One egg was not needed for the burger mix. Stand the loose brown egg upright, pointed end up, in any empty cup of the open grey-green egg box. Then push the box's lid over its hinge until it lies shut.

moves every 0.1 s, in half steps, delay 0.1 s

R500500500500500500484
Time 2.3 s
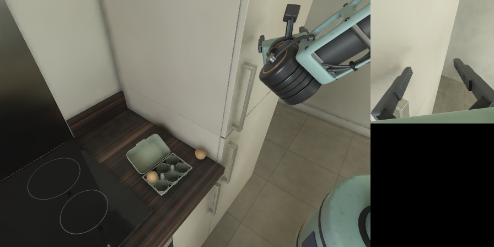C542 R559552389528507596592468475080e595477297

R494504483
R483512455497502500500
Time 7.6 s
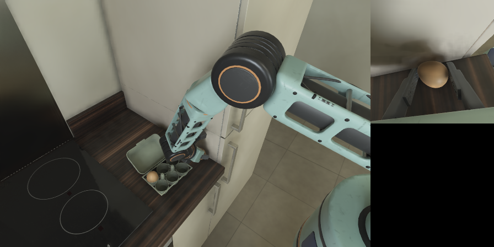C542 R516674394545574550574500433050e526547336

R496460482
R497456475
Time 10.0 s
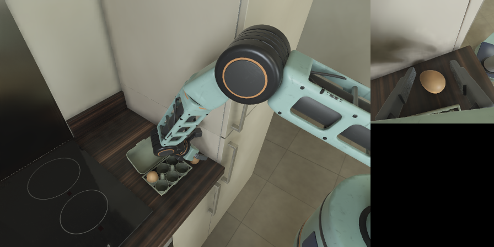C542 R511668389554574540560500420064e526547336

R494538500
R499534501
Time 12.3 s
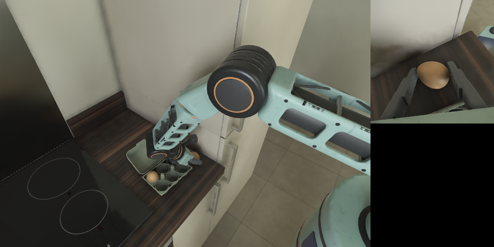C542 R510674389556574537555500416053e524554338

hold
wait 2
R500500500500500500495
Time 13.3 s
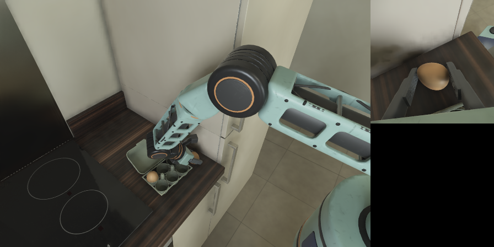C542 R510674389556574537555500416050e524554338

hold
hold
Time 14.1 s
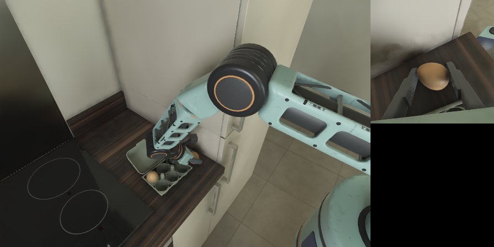C542 R510672388556574537555500416050e525551337

R507468487
R506480492
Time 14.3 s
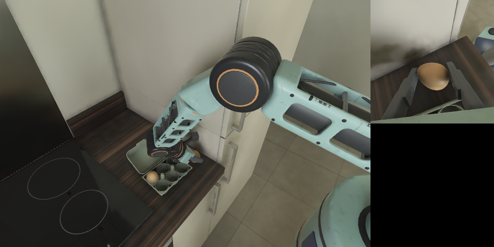C542 R511669387556574537555500416050e525548336

hold
R501496499
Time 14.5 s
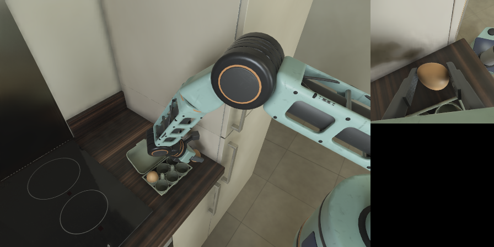C542 R511668387556574537555500416050e526547336

hold
hold
hold
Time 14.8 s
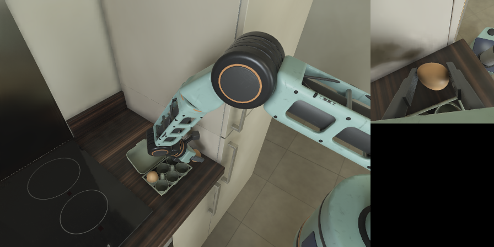C542 R511668387556574537555500416050e526547336

R497486489500484500500
R493472476500466500500
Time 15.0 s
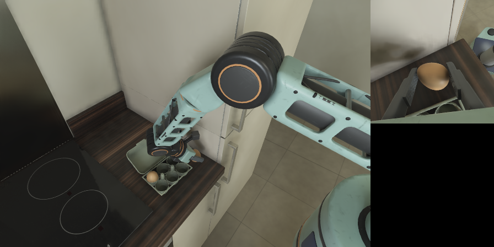C542 R511668387556574537555500416050e526547336

R481464452500440503500e501426438
R464464429497418503500
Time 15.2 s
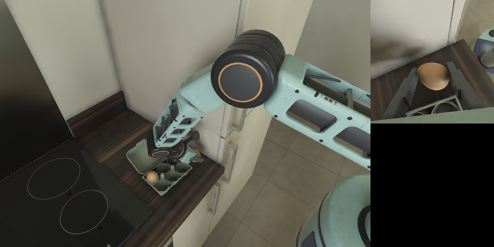C542 R510665384550574544566500425050e526542331

R446476413497402503500
R437484402496392501500
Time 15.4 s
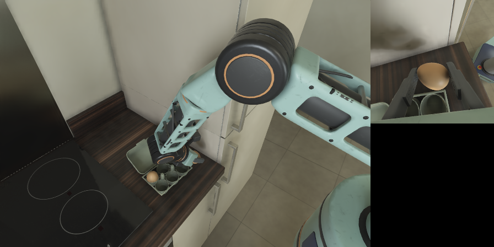C542 R508663380541575552578500438050e525535324

R432494396497390500500
R427500392497388500500e488462377
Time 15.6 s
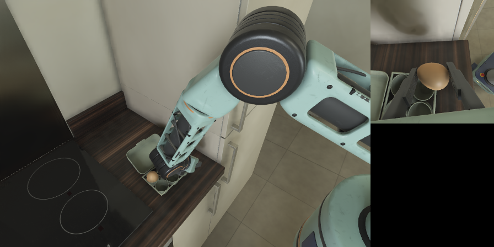C542 R503662372524575561593501463050e524530314

R429504396499394499500e488476380
R433506400499400499500e494484411
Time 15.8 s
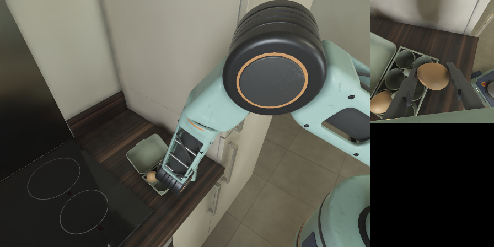C542 R497662364505576565600500492050e523528305

R434512402500402497500e502488476
R430518400501400499500e507494530
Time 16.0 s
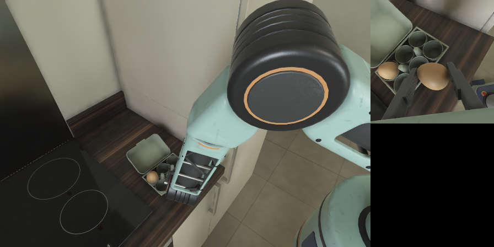C542 R492663357488576564598500518050e523527299

R426526399501398501500
R423536402501400504500
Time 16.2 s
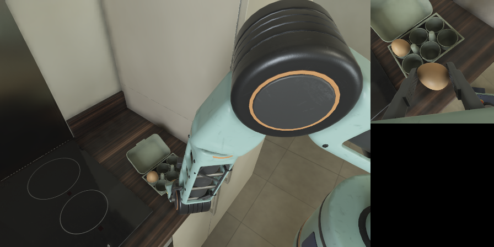C542 R487664349473576559590498543050e523527303

R430542412503412506500
R447546434501434504500
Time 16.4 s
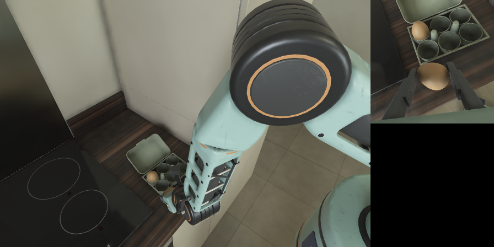C542 R481667342458575551576499565050e523530307

R464540460501458504500
R478532477500476503500
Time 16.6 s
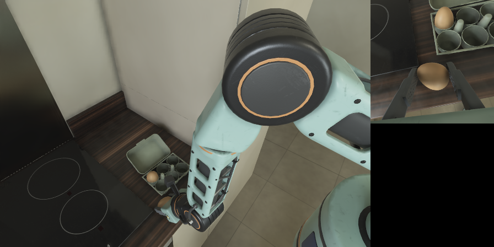C542 R477671337449575542563499578050e521533310

R487522490
hold
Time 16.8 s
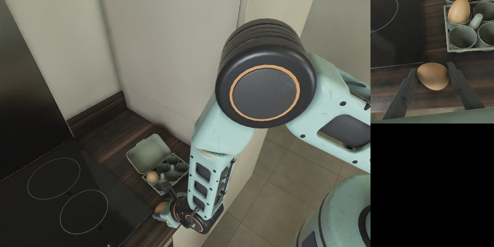C542 R475673335446574539558499581050e521535311

hold
hold
